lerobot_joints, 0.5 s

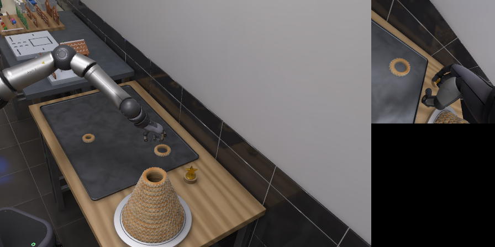R joints 122 35 -66 78 -91 35 114, 317 -679 136, -1 0 -100, 54 -84 -1, 12, tips 15 22 91, 14 57 92, 5 37 62, -9 34 55. Torso joints 773. Base. Camera -652 -1095 1022, 77 23 -60, 35 -93 9
{"j1.pos": 121.6, "j2.pos": 35.1, "j3.pos": -66.2, "j4.pos": 77.5, "j5.pos": -90.9, "j6.pos": 35.0, "j7.pos": 114.3, "grip.pos": 15, "thumb_x.pos": 14.7, "thumb_y.pos": 21.7, "thumb_z.pos": 90.8, "index_x.pos": 14.2, "index_y.pos": 56.6, "index_z.pos": 91.8, "middle_x.pos": 5.4, "middle_y.pos": 36.7, "middle_z.pos": 62.4, "ring_x.pos": -8.7, "ring_y.pos": 33.8, "ring_z.pos": 55.3, "t1.pos": 772.8, "forward.pos": 0.0, "left.pos": 0.0, "turn_left.pos": 0.0}

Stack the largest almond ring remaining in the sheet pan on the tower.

{"j1.pos": 104.5, "j2.pos": 35.9, "j3.pos": -48.6, "j4.pos": 66.5, "j5.pos": -85.9, "j6.pos": 25.0, "j7.pos": 118.1, "grip.pos": 15, "thumb_x.pos": 14.7, "thumb_y.pos": 21.3, "thumb_z.pos": 91.0, "index_x.pos": 14.0, "index_y.pos": 56.6, "index_z.pos": 91.7, "middle_x.pos": 5.4, "middle_y.pos": 37.0, "middle_z.pos": 62.0, "ring_x.pos": -8.7, "ring_y.pos": 33.8, "ring_z.pos": 55.4, "t1.pos": 772.8, "forward.pos": -0.1, "left.pos": -0.1, "turn_left.pos": 0.0}
